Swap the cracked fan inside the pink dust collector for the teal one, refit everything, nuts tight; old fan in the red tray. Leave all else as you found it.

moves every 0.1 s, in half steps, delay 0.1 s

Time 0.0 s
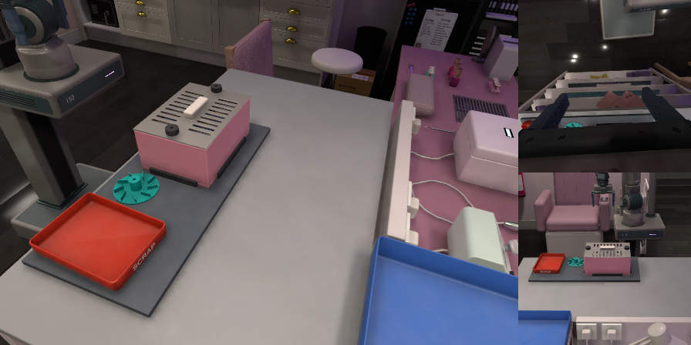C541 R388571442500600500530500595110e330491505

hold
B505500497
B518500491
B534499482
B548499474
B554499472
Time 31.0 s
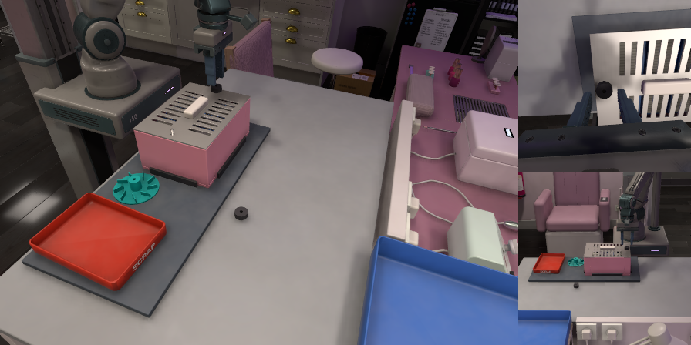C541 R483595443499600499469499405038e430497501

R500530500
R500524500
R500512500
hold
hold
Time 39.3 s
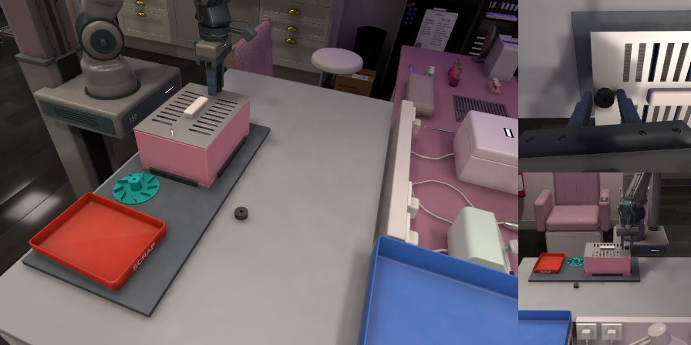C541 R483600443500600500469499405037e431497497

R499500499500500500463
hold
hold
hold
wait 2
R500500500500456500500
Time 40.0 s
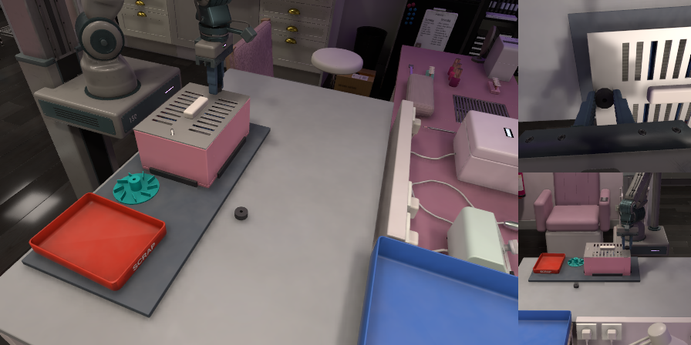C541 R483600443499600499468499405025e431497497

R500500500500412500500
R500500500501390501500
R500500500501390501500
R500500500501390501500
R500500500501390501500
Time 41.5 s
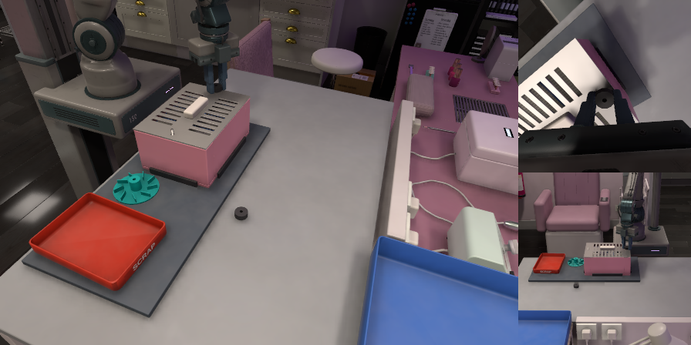C541 R483600443501600500571499570025e422494485

R499498501500390503500
R499498501499390504500
R497498500499390504500
R497498500499390501500
R497498500499390501500
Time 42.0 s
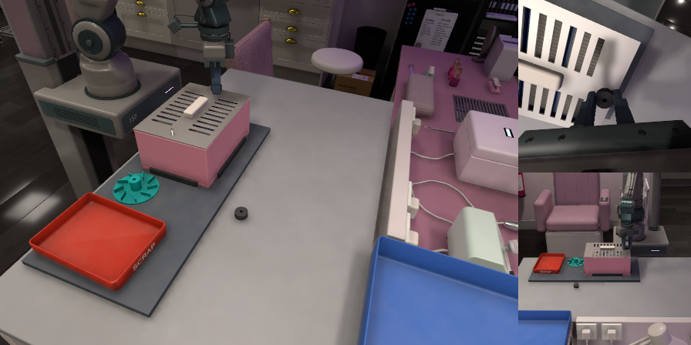C541 R484600443501600500480500598025e421494483

R497498500499390501500e501502501
R497498500499390501500
R497498500499390501500
R499498499499390501500
R499498499499390501500
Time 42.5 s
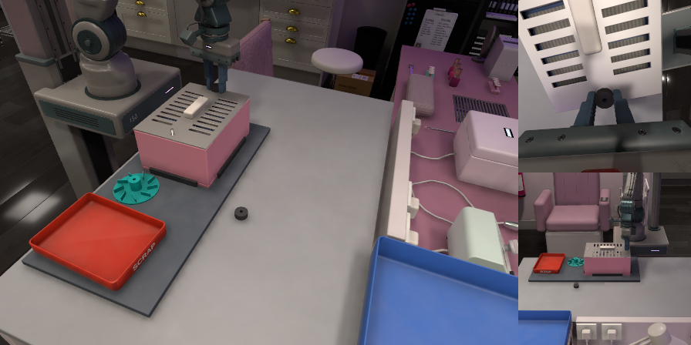C541 R483600443500600501407500537025e421494482

R499498499499390501500
R499498499500390500500
R499498499500390500500
R499498499500396500500
R499498499500434500500
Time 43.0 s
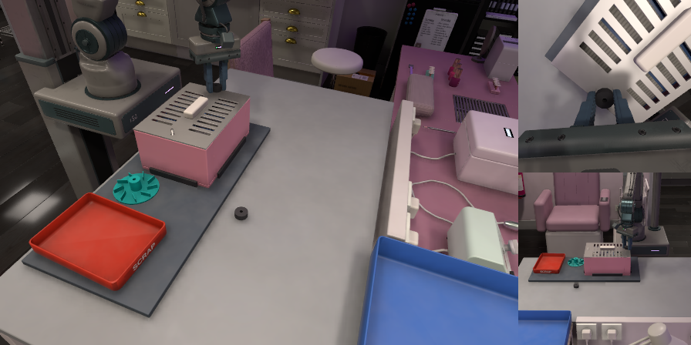C541 R483600443500600500418500443025e420494481

R499498499500474500500
hold
hold
R500498500500502500512
hold
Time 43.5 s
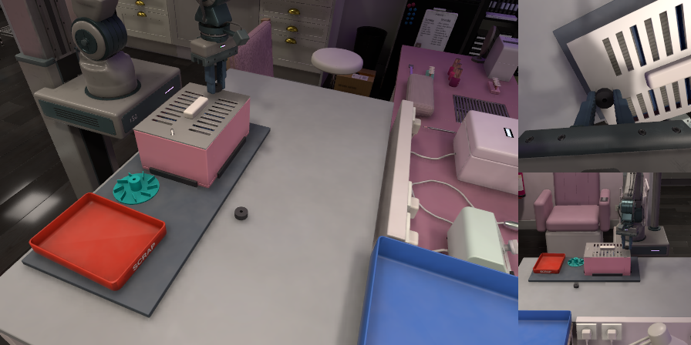C541 R483600443500600500439500421025e420494480

R500500500500508500500
R500500500500544500500
R500500500500584500500
R500500500499606499500
R500500500497610500500
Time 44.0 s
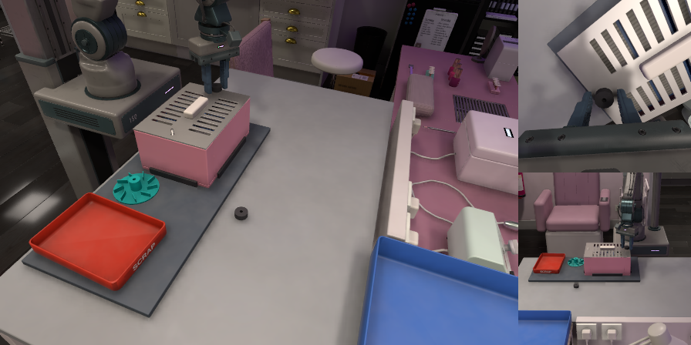C541 R483600443500600500418500443037e420494480

R500500500499610501500
R500500500500610500500
R500500500500610500500
R499500501499610499500
R500500500500610500500e506500511
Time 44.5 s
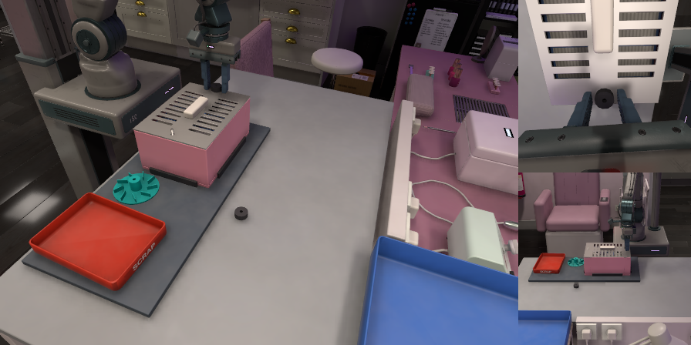C541 R483600443500600500407500537037e420494482

R500500500500610500500
R501500501500610500500
R500500500499610501500
R500500500499610501500
R500500500499610499500
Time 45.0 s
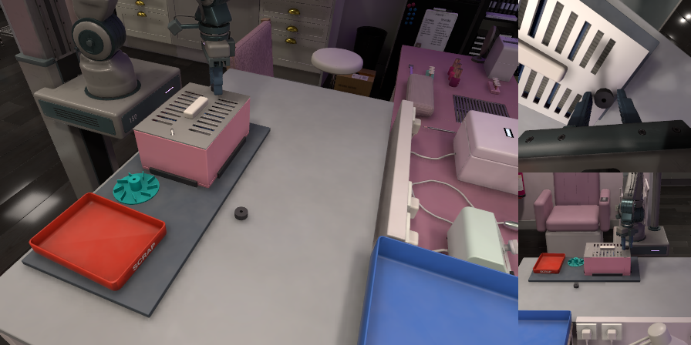C541 R483600443500600500480500598037e421494484

R500500500499610499500
R499500499500610500500
R500500500500610500500
R500500500500610500500
R500498500500610500500e509502514
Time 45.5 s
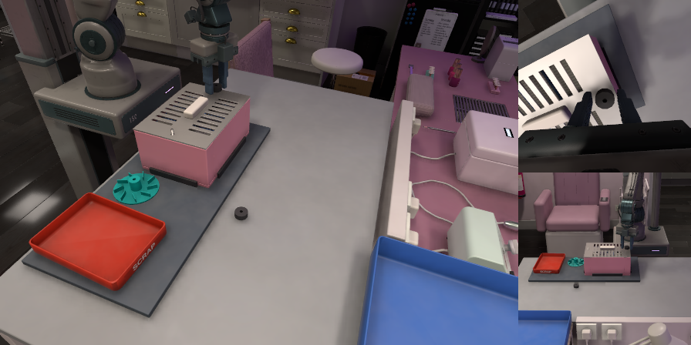C541 R483600443500600500571501570037e422494485

R500500500500610500500
R500500500497610500500
R499500499497610500500
R500500500500610500500
R501500501500610500500
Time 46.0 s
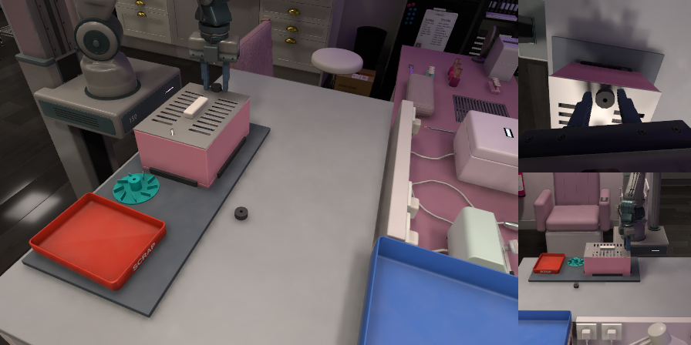C541 R483600443499600499598500479037e424494488

R500500500499610499500
R500500500499610499500
R500500500500610500500e513504521
R500500500500610500500
R500500500499610499500
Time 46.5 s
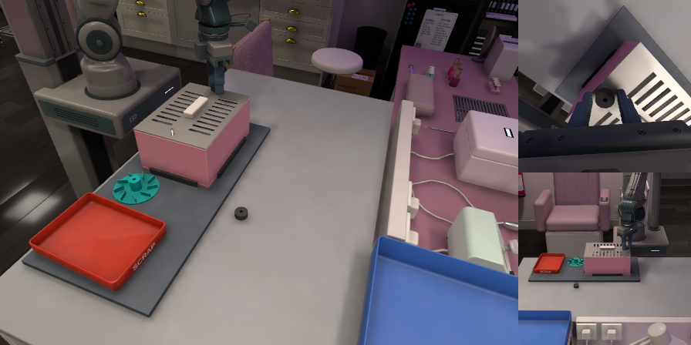C541 R483600443500600500536500407037e426495492

R499500499499602499500
R500500500500566500500
hold
hold
R499500499500500500463
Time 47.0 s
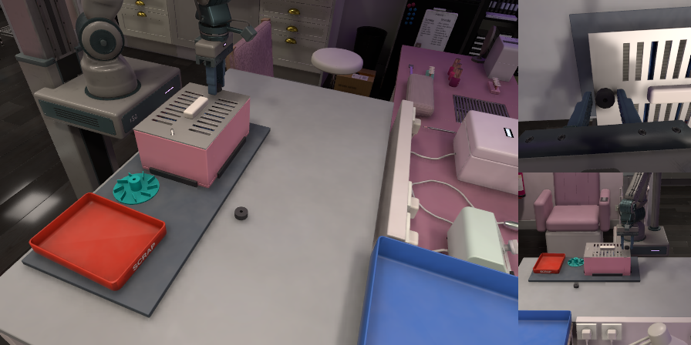C541 R483600443500600500468500405037e429496496

hold
hold
hold
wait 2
R500500500500456500500
R500500500500412500500
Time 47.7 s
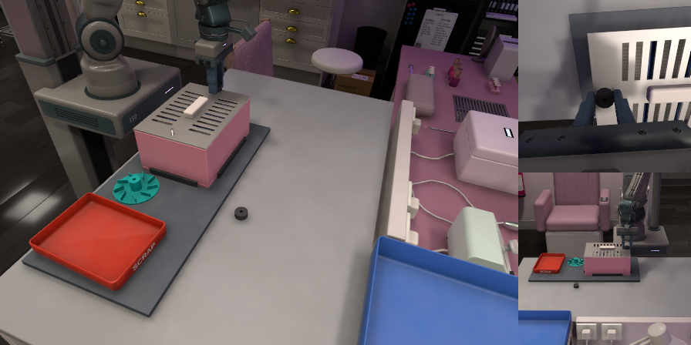C541 R483600443500600500471500404027e429496496

R500500500500390500500
R500500500501390501500
R500500500501390501500
R500500500501390501500
R499500501501390501500
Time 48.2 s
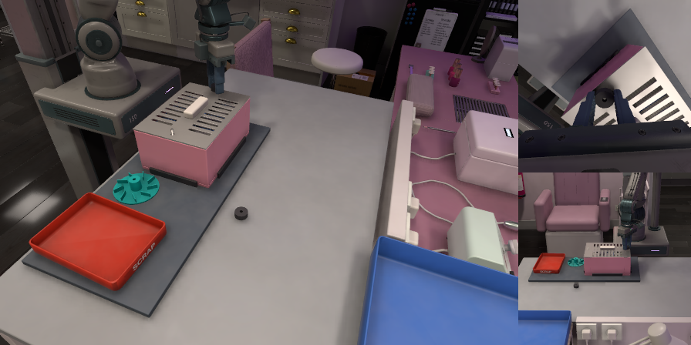C541 R483600443500600499562500422027e425495490

R499500501501390501500
R499500501501390501500
R499500501501390501500
R499500501501390501500
R499500501501390501500
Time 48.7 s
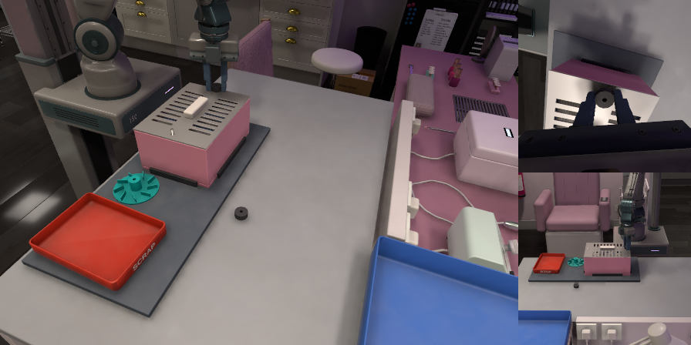C541 R483600443500600499600500509027e423494487

R499500501500390503500
R499500501500390503500
R499500501500390503500
R499500501500390503500
R499500501500390503500
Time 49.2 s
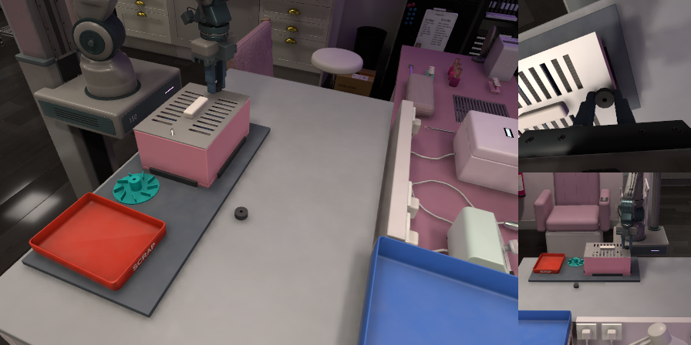C541 R483600443501600500547500588027e421494484

R499500501500390503500
R499500501500390503500e501500501
R497500500500390503500
R497500500500390503500
R497500500499390501500
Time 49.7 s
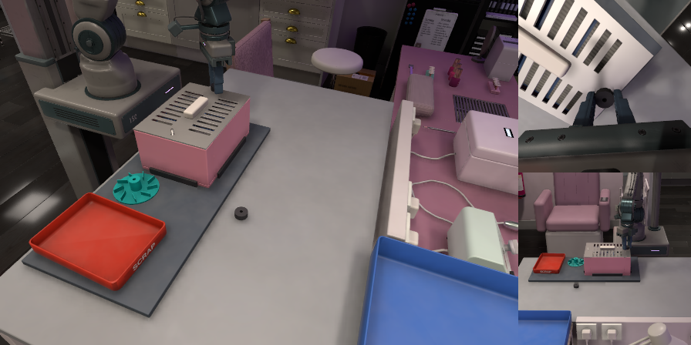C541 R483600443500600500452500588027e421494483

R497500500499390501500
R497498500500390503500
R499498499499390501500
R499498499499388501500
R499496499500390500500
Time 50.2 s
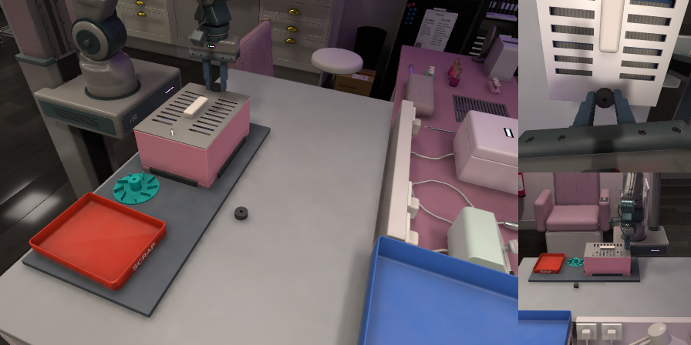C541 R483600443500600499400500498027e420494481

R499496499501390501500
R500498500500390500500
R500498500500398500500
R500498500500434500500
hold
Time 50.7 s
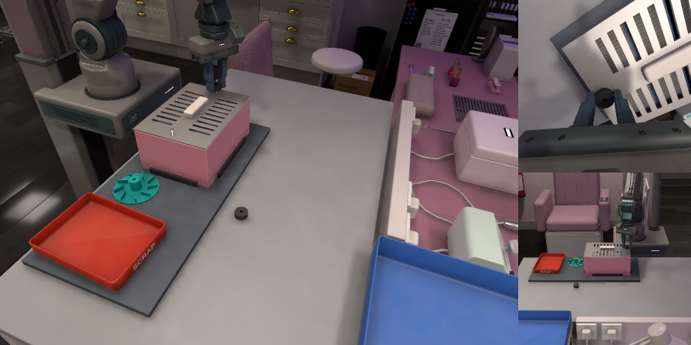C541 R483599443500600499434499425027e419493481

R500500500500496500500
hold
R500496500
R503478500
R507460498500504500500
R524462498500512500500
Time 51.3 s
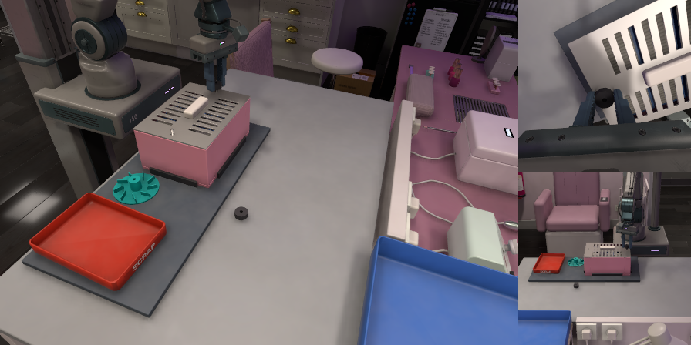C541 R483597443500600499438499422027e418493481

R547474495500520500500
R578490491501524501500
R600498488500524500500e586526488
R607506486500524500500e592532491
R600514488499524499500
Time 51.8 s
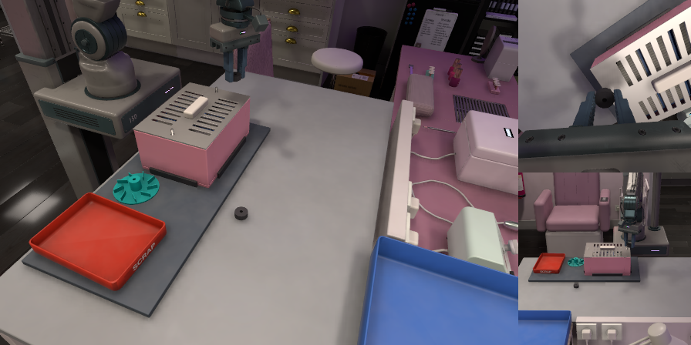C541 R498591441499600500426499433027e428496479

R582538490499526499500
R569562491499526499500
R562582493501524499500
R558592492501524499500
R551600490499526499500
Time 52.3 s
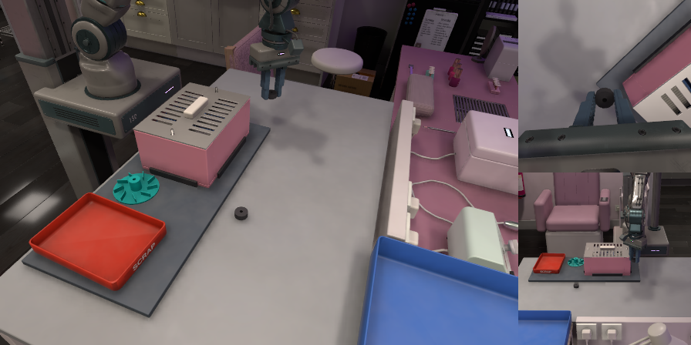C541 R520603439499600500413499451027e449507476

R542600493499524499500
R527594498499522499500e555550497
R513582498499520499500e541540500
R503558500499514499500e525528499
R500536500e514516497
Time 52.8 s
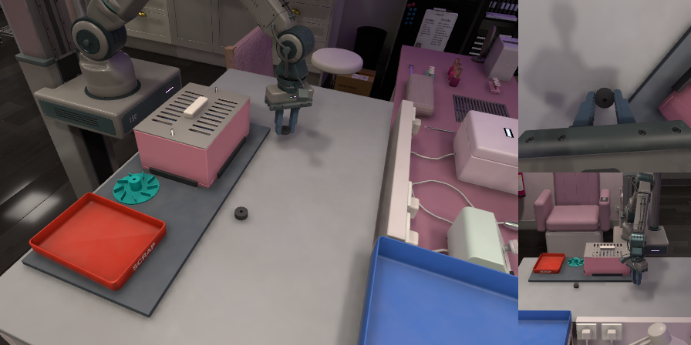C541 R529628437499600499404499470027e465520473

R497516500e506506497
Re501502499
hold
hold
R500506500501498501511
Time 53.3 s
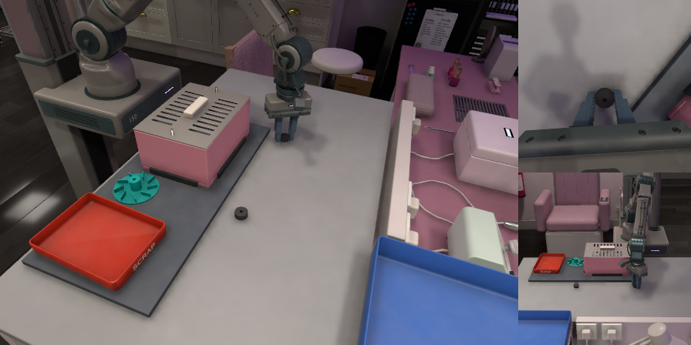C541 R529632437500600499404500473027e466522473

hold
hold
hold
hold
hold
R499478499500500500503
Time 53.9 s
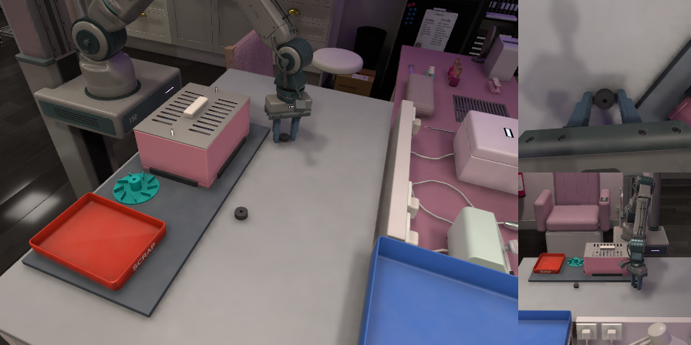C541 R529633437500600500404500472038e467523472

R497452500500502500500
R491424497500510500500
R483408495500516500500
R470400488500520500500e452452518
R459402485500522500500
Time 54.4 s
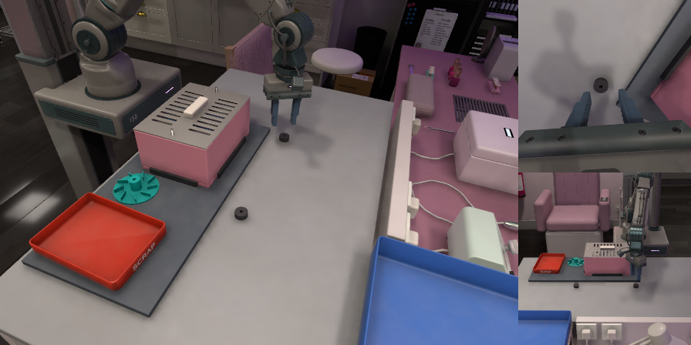C541 R527616437500600500402500480041e461516474

R453404486500522500500
R452410484499522501500
R444430480499522501500
R437456479501522501500
R422476472501522501500
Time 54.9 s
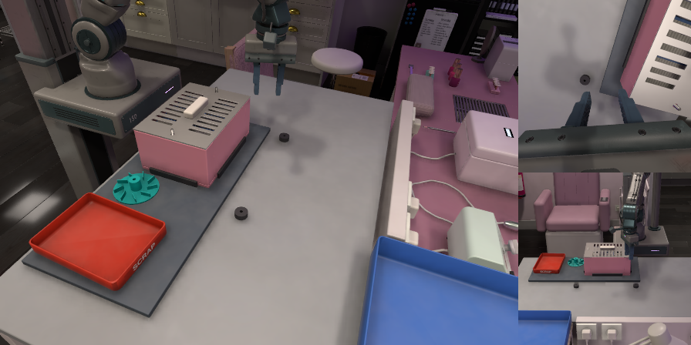C541 R513594432500600499400500500041e446505477

R406486468500520500500
R397490466500520500500
R399492464500522500500
R403492466500522500500
R406492468499522501500
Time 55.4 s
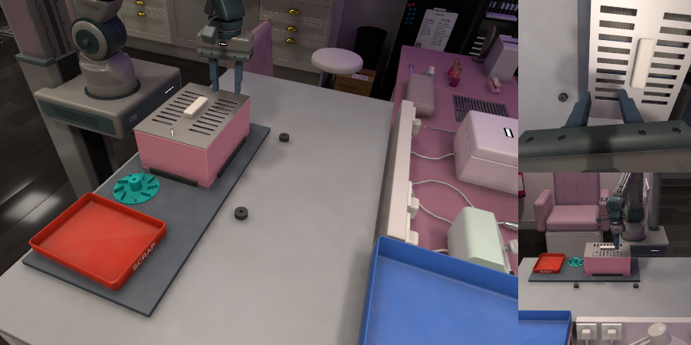C541 R489591423500600500402500519041e430497477

R424494475500522503500
R449496481501520501500
R476498491500512500500
hold
hold
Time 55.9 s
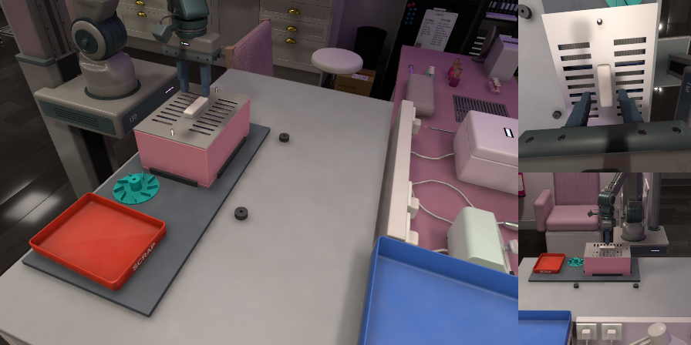C541 R474590419500600500406500534041e421494478

hold
R500518500
R499534501
R500542500
R500538500
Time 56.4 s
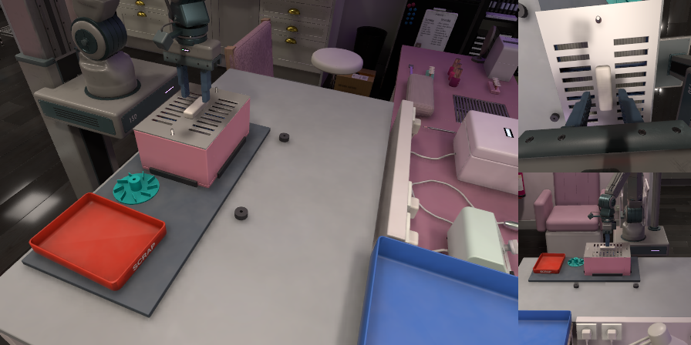C541 R475594419500600499406500534041e422494477

R499530499
R500522500e517506500
R500514500
hold
hold
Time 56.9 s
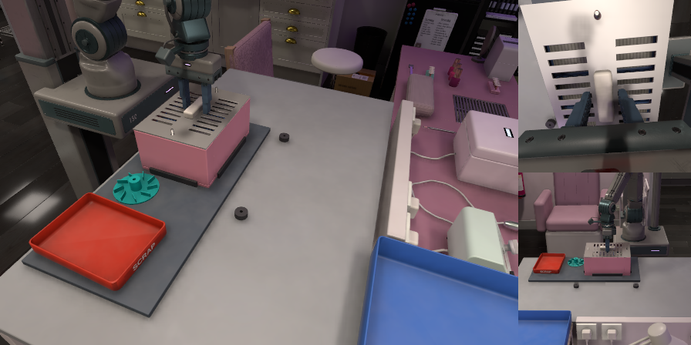C541 R475601419500600499406500534041e426496476

R499498501501500501460
hold
R500500500500500500500
hold
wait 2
R501476499
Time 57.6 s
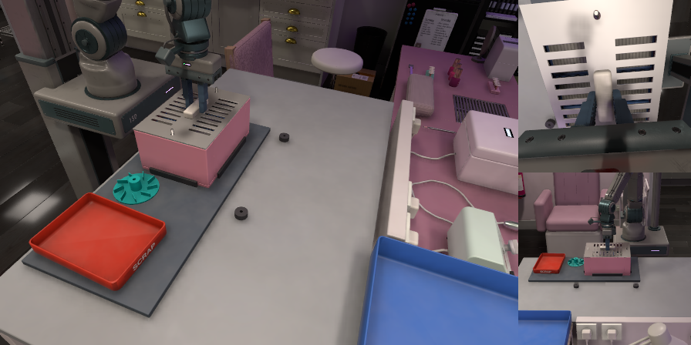C541 R474600419499600500406499534024e426496476

R503456500
R513448510
R527456521
R552474538
R572492555
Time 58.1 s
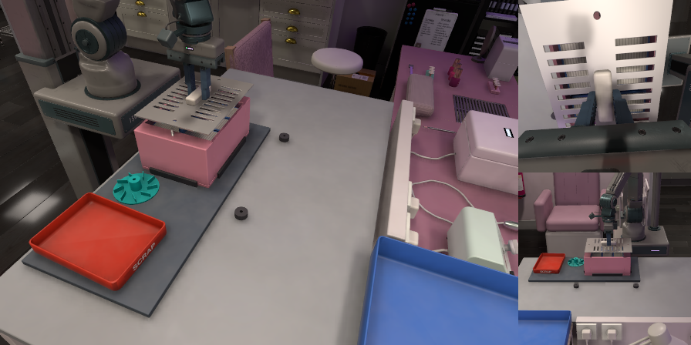C541 R477592421500600500406500534024e423495478

R585502564
R589502569
R591500570
R592500569
R592502569
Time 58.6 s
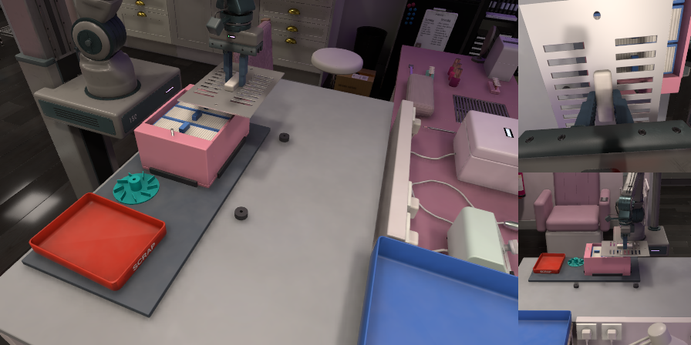C541 R498591437499600500406499534024e431497481

R589502569e554524524
R589502569
R589502569
R588502564
R581508560
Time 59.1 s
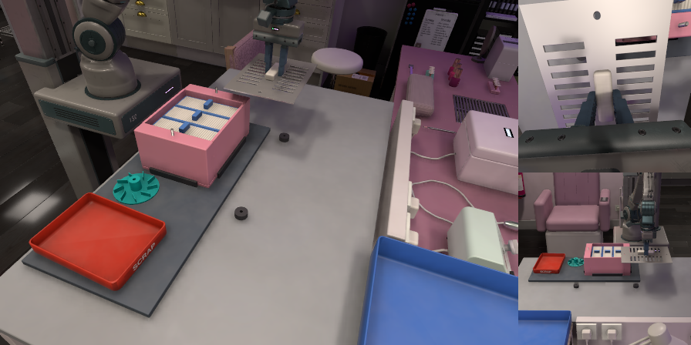C541 R522592455499600500406499534024e446504487

R565528551
R550552540
R542576532
R542592529e554548516
R540600530
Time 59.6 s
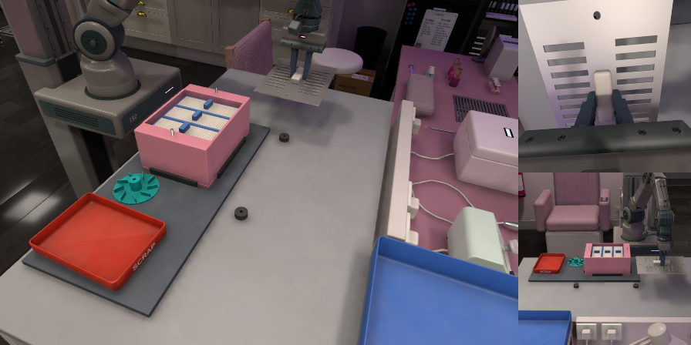C541 R539602468499600500406500534024e459513490

R538598530
R527590521
R514580511
R506556503
R500532500
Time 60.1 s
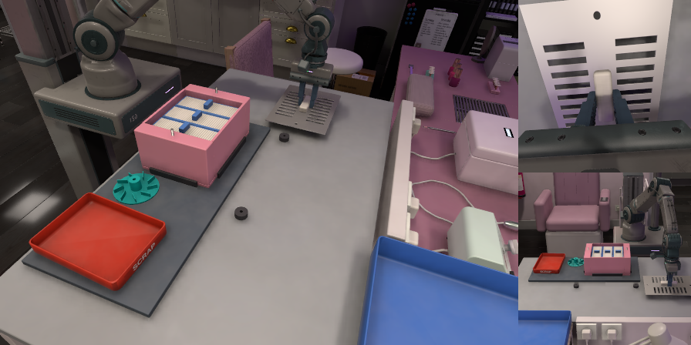C541 R547627474499600500406499534024e472527493

R500512500
hold
hold
R499506501500500500517
hold
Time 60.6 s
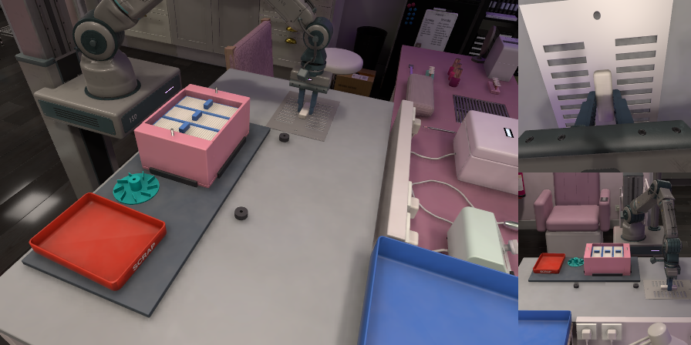C541 R547631474500600500406500534024e474529493

hold
hold
R499500499
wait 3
R500478500500500500488
R497456497
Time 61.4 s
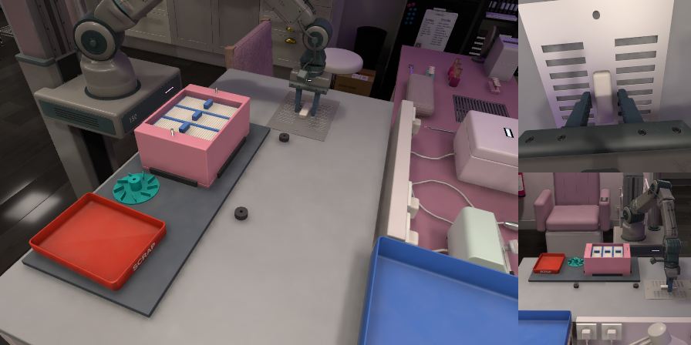C541 R547632474500600500406500534041e473528493

R484442490
R468444481e466460501
R448446467
R431446459
R421446450
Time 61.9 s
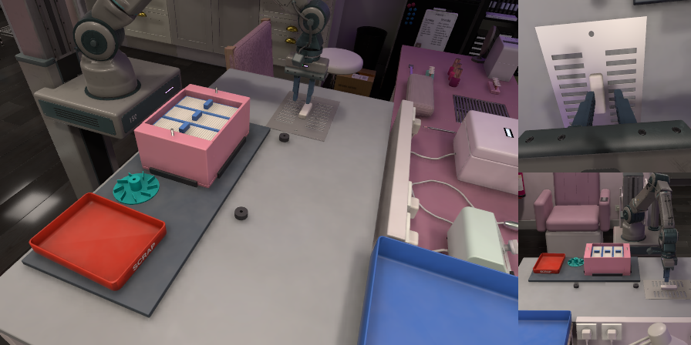C541 R541619470500600500406500534029e466520492

R420448448
R420450451
R420450451
R421448452
R420450451
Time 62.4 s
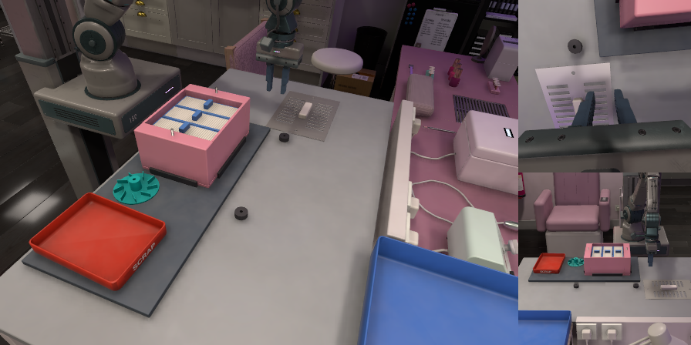C541 R520606457500600500406500534029e448505487

R420452451
R418458450
R414474448
R411490446
R411498446
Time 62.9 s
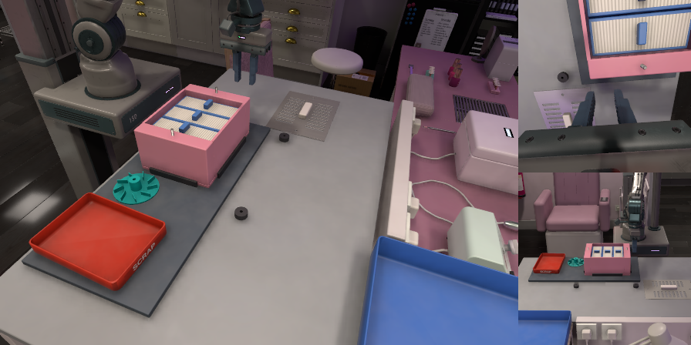C541 R499595444500600500406500534029e430497483

R418500450
R435504461
R457508473
R480508486
R493504496
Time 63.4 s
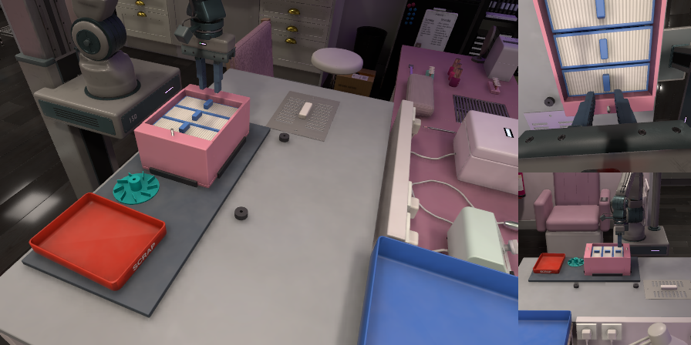C541 R480595433500600500406500534029e420494481

hold
hold
R501516499
R501532499
R501538501
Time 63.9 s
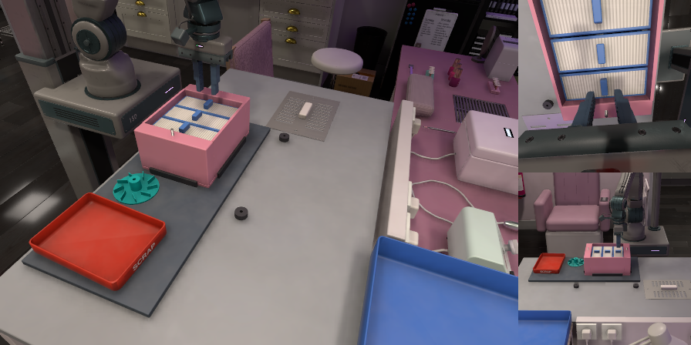C541 R479597432500600500406500534029e421494481

R500532500e523506502
R499526501
R500522500
R500512500
hold
